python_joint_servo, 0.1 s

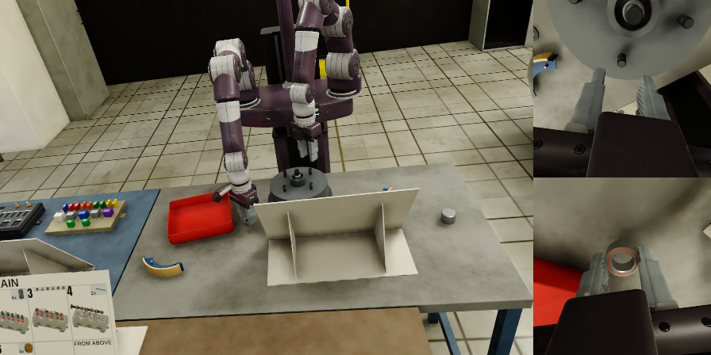R joints -3 43 34 80 0 22 -133, 471 -171 908, 1 0 -100, 69 72 0, 34. L joints -29 12 28 117 0 22 -14, 324 46 1043, 1 0 -100, -69 -72 0, 36. Torso joints 829. Base. Camera 1538 94 1773, -82 -14 -55, -7 99 -15
right.servo_j([-0.045, 0.754, 0.600, 1.389, -0.005, 0.392, -2.326])
right.gripper.move(0.034)
left.servo_j([-0.502, 0.218, 0.490, 2.050, -0.008, 0.378, -0.252])
left.gripper.move(0.036)
torso.move(0.829)
base.move(0.000, 0.000, 0.000)

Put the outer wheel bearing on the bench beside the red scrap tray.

right.servo_j([-0.048, 0.782, 0.600, 1.368, -0.005, 0.384, -2.324])
right.gripper.move(0.000)
left.servo_j([-0.500, 0.219, 0.489, 2.048, -0.003, 0.379, -0.258])
